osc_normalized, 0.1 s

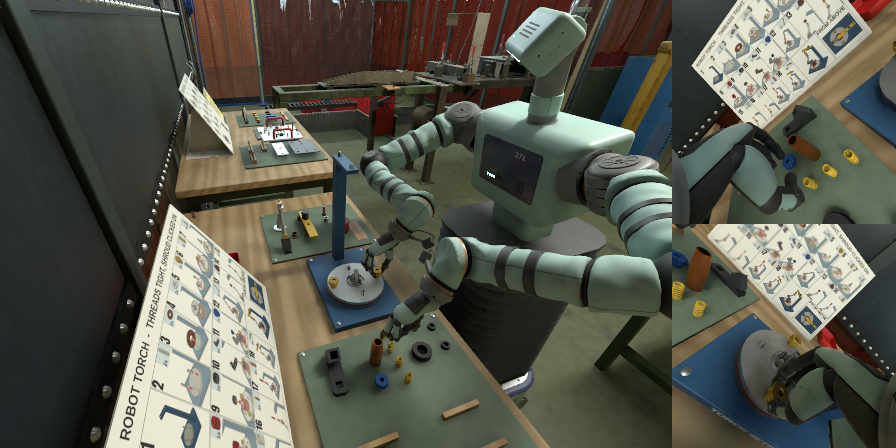R 460 5 59, 0 0 -100, 99 -13 0, 15, tips 10 25 104, 21 52 105, 3 54 105. L 514 228 85, 0 0 -100, -98 -19 0, 12, tips 14 -22 90, 14 -56 91, 5 -37 62. Base. Camera 781 569 624, -28 -79 -55, -95 32 1

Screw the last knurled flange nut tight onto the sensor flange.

[0.000, 0.000, 0.000, -0.002, 0.006, 0.025, 0.93, -0.023, -0.048, 0.013, 0.007, 0.026, 0.007, -0.002, 0.025, 0.010, 0.000, 0.000, 0.000, 0.000, 0.000, 0.000, 0.69, 0.000, 0.000, 0.000, 0.000, 0.000, 0.000, 0.000, 0.000, 0.000, 0.000, 0.000, 0.000]
